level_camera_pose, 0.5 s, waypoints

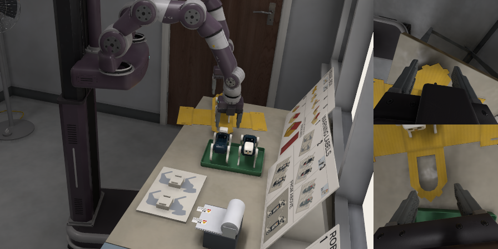R 204 767 1452, 1 97 22, 100 -1 -1, 72. L 210 787 1814, 0 100 0, 100 0 0, 70. Base. Camera 1636, 2 47 88, 100 -5 0
R551692613501597522600499499072 L553697703500600500600500500070 B500500500

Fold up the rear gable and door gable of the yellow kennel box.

R548696610501600509600500494072 L553698704500600500600500494070 B500501500
